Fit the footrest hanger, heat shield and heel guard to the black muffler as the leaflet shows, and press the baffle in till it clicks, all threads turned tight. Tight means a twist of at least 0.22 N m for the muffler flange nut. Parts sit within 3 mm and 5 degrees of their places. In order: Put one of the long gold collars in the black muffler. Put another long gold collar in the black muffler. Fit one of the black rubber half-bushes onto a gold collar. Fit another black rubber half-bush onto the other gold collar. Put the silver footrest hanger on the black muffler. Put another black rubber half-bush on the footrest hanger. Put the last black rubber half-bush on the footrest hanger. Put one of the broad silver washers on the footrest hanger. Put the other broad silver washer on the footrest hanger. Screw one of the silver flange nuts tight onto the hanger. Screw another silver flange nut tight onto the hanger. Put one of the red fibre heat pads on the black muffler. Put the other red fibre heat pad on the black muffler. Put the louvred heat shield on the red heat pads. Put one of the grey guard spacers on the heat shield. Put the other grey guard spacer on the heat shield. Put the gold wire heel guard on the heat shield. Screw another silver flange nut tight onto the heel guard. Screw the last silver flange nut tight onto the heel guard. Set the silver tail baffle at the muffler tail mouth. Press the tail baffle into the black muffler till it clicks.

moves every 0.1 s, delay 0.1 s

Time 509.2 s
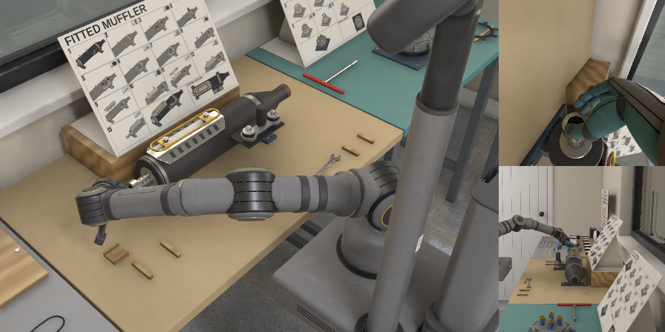C541 R429736497552565556427500568027t513520605i520559606m505559606e500682440

Rt500501500i500499500m500499500
hold
hold
Ri500501500
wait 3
R502499503
R504499504
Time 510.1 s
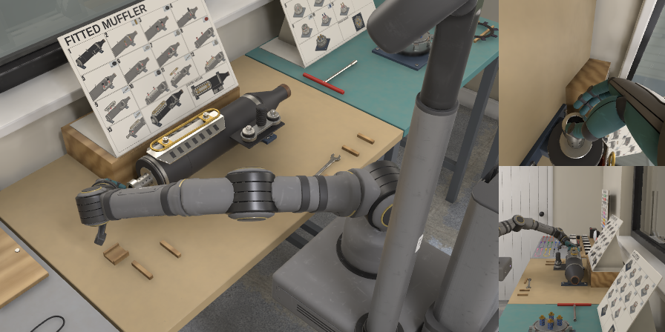C541 R429736497552565556427500568024t513521605i520558605m505557606e500682440

R505499506
R506499506
R506500506
R505500505
R505499505
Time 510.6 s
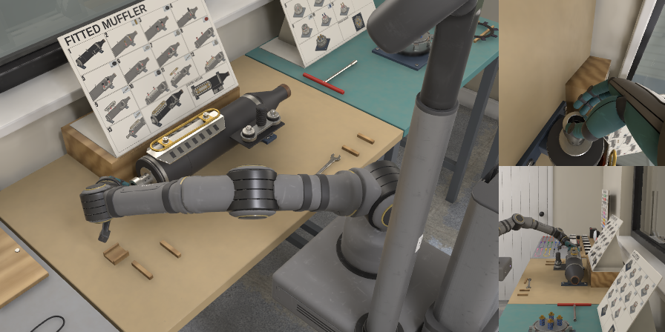C541 R431736499552565556427500568024t513521605i520558605m505557606e501680439

R505499506
R505499506
R505500506
R505500506
R506500506m501501500
